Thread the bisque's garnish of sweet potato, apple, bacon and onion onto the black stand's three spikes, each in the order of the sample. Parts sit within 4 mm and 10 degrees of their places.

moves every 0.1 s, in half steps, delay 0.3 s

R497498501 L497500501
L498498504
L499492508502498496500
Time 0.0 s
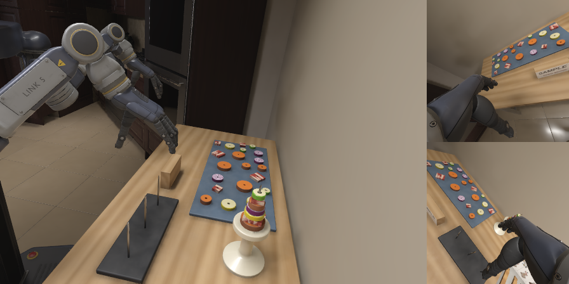C525 R468567381500600500598500520096t515488623i521606624m504606625r487607622l472604602e402563328 L439571497500600500402500480096t515512623i521394624m504394625r487393622l472396602e388558435

L502482516501496492500e511506509
R497498503 L502472525504494486500e519514517
L504462535505492483500e526514525
L504450541509492480500e532516532
L504440545512492477500e539522541
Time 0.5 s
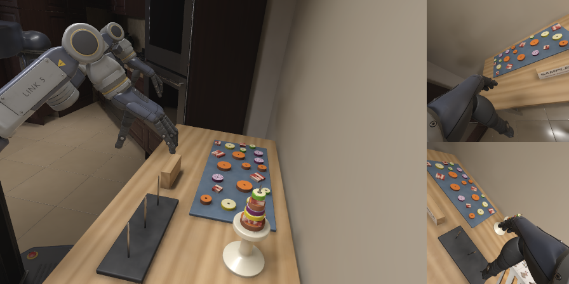C525 R468567381500600500598500520096t515488623i521606624m504606625r487607622l472604602e402563328 L439569499503600501402503479096t515512623i521394624m504394625r487393622l472396602e389559436

L501432547515492472500e541524551
L497424547517492471500e544528559
L493418545524492471500e542526567
L489418539528494471500e540532573
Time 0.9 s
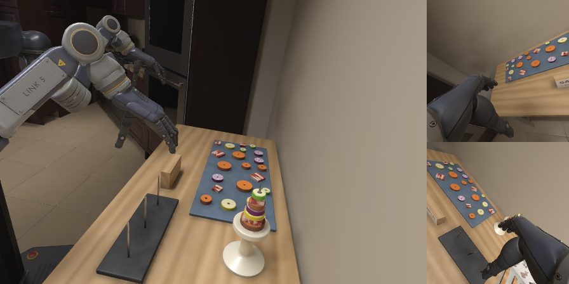C525 R468567381500600500598500520096t515488623i521606624m504606625r487607622l472604602e402563328 L441559507517598508405519474096t515512623i521394624m504394625r487393622l472396602e396562443

L487420529532496473500e538534582
L485424519537500475500e534536592
L485434509539502480500e527536597
L488448497542504488500e520538603
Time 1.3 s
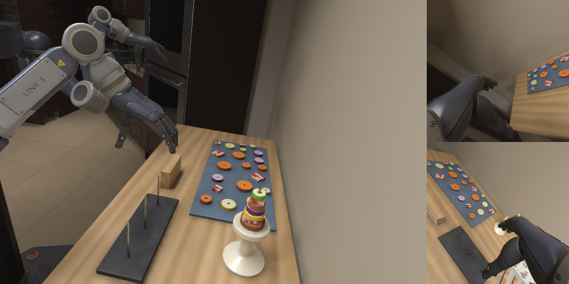C525 R468567381500600500598500520096t515488623i521606624m504606625r487607622l472604602e402563328 L442541517537589526414543474096t515512623i521394624m504394625r487393622l472396602e405568457

L492464488544506494500e510536605
L497482481546510501500e501534606
L513494475543512506500e494528607
L542500469533516508500e489514609
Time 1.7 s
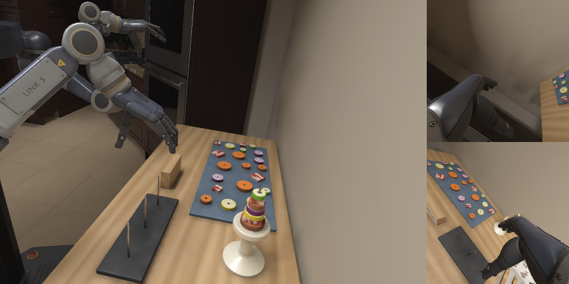C525 R468567381500600500598500520096t515488623i521606624m504606625r487607622l472604602e402563328 L440525519550569553421562494096t515512623i521394624m504394625r487393622l472396602e412577484

L572508466518520513500e486500610
L584526474508520517500e479492607
L581550486499516522500e472492602
L572572499492512527500e467492595
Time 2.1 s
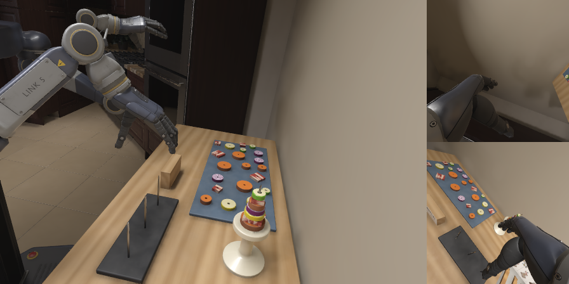C525 R468567381500600500598500520096t515488623i521606624m504606625r487607622l472604602e402563328 L444523514553554566420557517096t515512623i521394624m504394625r487393622l472396602e411580502

L560586513486508531500e462494586
L545592527480502530500e460492576
L531592534479496528500e458494569
L520588538477494527500e461494559
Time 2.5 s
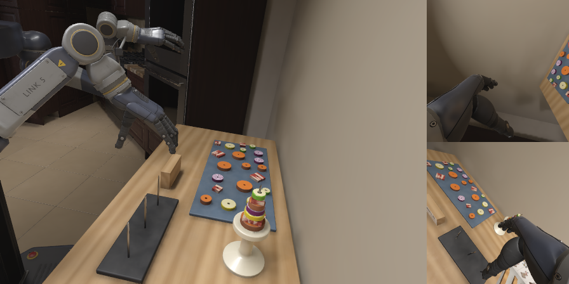C525 R468567381500600500598500520096t515488623i521606624m504606625r487607622l472604602e402563328 L462534510550561561414542528096t515512623i521394624m504394625r487393622l472396602e406578524

L510582537478492525500e463494549
L503570537480490520500e467494540
L497556531484490517500e474496530
L496542524486492511500e479496522
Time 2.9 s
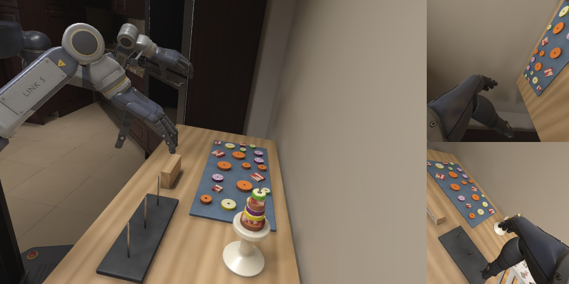C525 R468567381500600500598500520096t515488623i521606624m504606625r487607622l472604602e402563328 L469555516533579552406525521096t515512623i521394624m504394625r487393622l472396602e397576539

L495526515490494507500e488496512
L497512507496498505500e495498506
hold
L497498501
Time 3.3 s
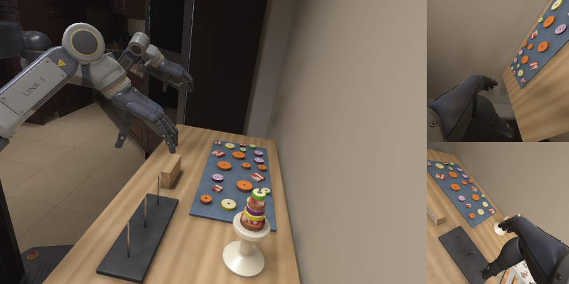C525 R468567381500600500598500520096t515488623i521606624m504606625r487607622l472604602e402563328 L469570523517589543402514511096t515512623i521394624m504394625r487393622l472396602e390575547

hold
hold
hold
hold
L496498500
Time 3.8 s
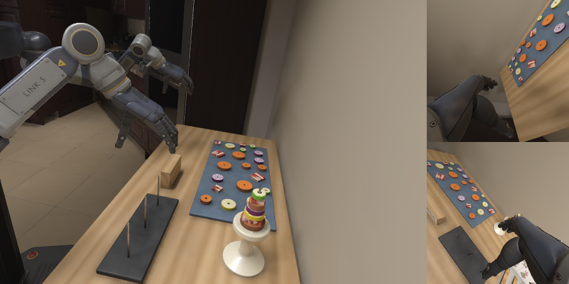C525 R468567381500600500598500520096t515488623i521606624m504606625r487607622l472604602e402563328 L469571524516589542401512511096t515512623i521394624m504394625r487393622l472396602e390575547

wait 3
L497498501498498499500
L499500502496496500500e497488507
L504506506488492501500e488468521
L506512516479484502500e479448532
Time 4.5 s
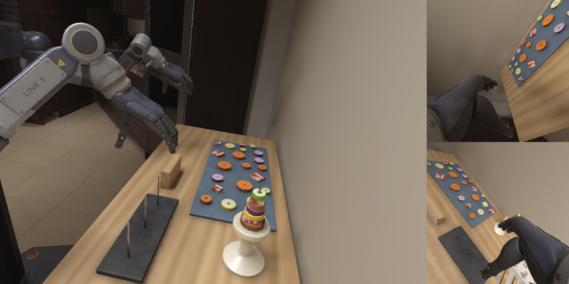C525 R468567381500600500598500520096t515488623i521606624m504606625r487607622l472604602e402563328 L468570524516589542401512511096t515512623i521394624m504394625r487393622l472396602e390575547

L504520530472474503500e466430542
L499524546467462505500e459414543
Re502502501 L492526562463454505500e450410539
L487520573462448503500e449416530
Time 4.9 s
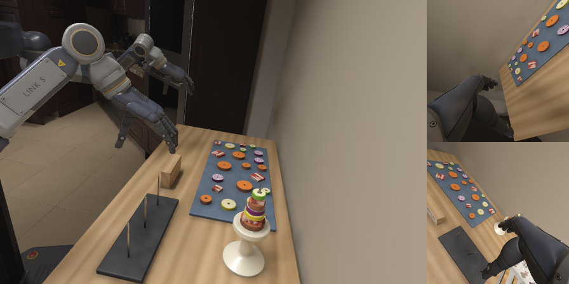C525 R468567381500600500598500520096t515488623i521606624m504606625r487607622l472604602e402563328 L469572525512593535401512503096t515512623i521394624m504394625r487393622l472396602e388569551

L483514573467450501500e453428521
L485508559477460498500e464446512
L489502535487476499500e481468504
Le493490501
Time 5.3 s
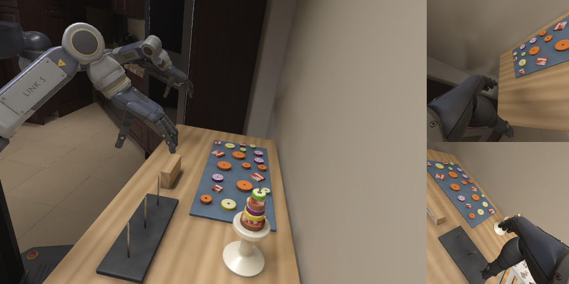C525 R468567381500600500598500520096t515488623i521606624m504606625r487607622l472604602e402563328 L468578538500600509407503463096t515512623i521394624m504394625r487393622l472396602e375547561

L497500501498498499500
L498498499
hold
hold
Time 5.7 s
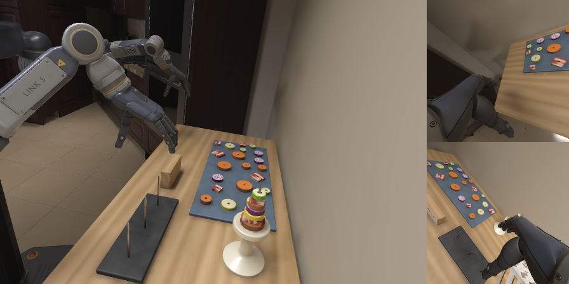C525 R468567381500600500598500520096t515488623i521606624m504606625r487607622l472604602e402563328 L466579544499600500414499450096t515512623i521394624m504394625r487393622l472396602e372543562

Le509522500
Le513538499
Le514536498
hold
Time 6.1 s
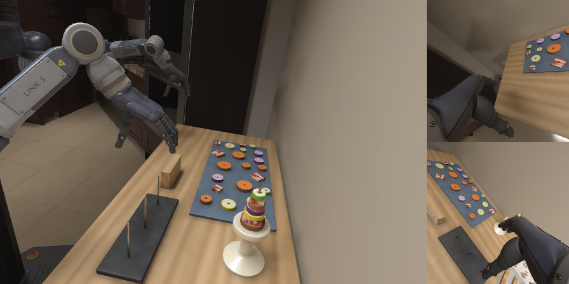C525 R468567381500600500598500520096t515488623i521606624m504606625r487607622l472604602e402563328 L466579544500600500414499449096t515512623i521394624m504394625r487393622l472396602e372543562

hold
hold
hold
B501500499
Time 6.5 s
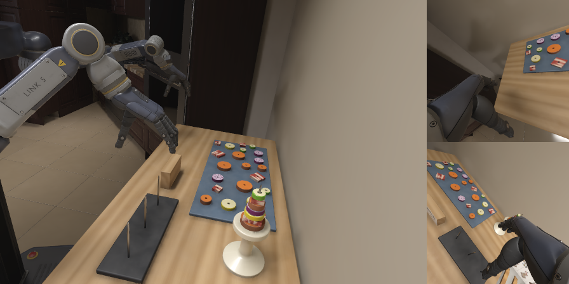C525 R468567381500600500598500520096t515488623i521606624m504606625r487607622l472604602e402563328 L466579544500600500414499449096t515512623i521394624m504394625r487393622l472396602e373549562

B505502492
B512505480
B522507465
B531509452
B538512442
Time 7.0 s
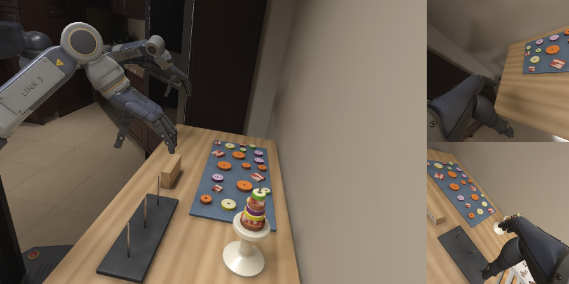C525 R468567378500600500598500518096t515488623i521606624m504606625r487607622l472604602e401563328 L471579542500600500412500452096t515512623i521394624m504394625r487393622l472396602e379549562

B542513434
B545513429
B546513427
B545514429
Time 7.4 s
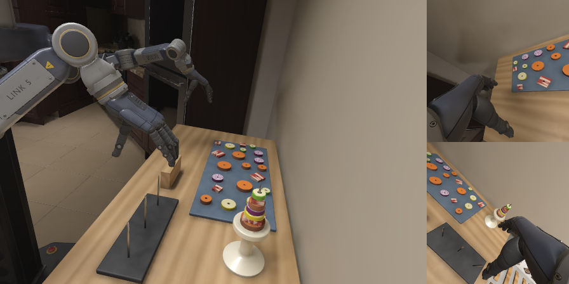C525 R471567366500600500600500504096t515488623i521606624m504606625r487607622l472604602e398563326 L497579527499600500406499465096t515512623i521394624m504394625r487393622l472396602e403549561

B542513433
B537511441
B531509451
L494496499501500498500 B523507463
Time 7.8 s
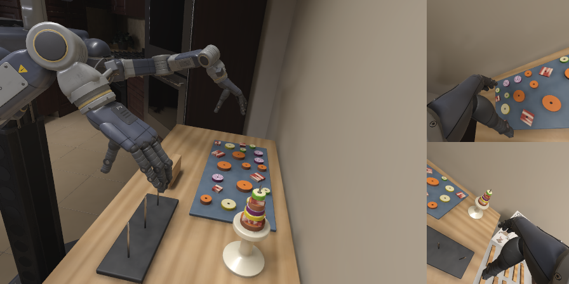C525 R471567347500600500598500482096t515488623i521606624m504606625r487607622l472604602e391563323 L531579499499600500401499486096t515512623i521394624m504394625r487393622l472396602e446549552

B514505477
hold
hold
hold
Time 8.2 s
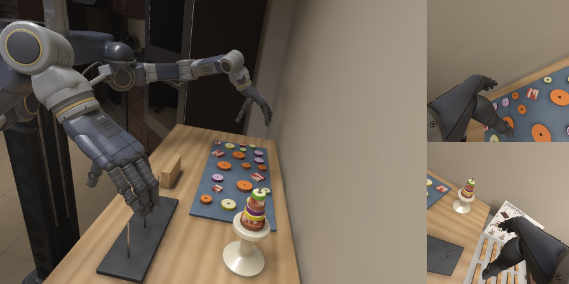C525 R469567334500600500595500469096t515488623i521606624m504606625r487607622l472604602e385564322 L549579477499600500400499500096t515512623i521394624m504394625r487393622l472396602e475549540

hold
hold
hold
hold
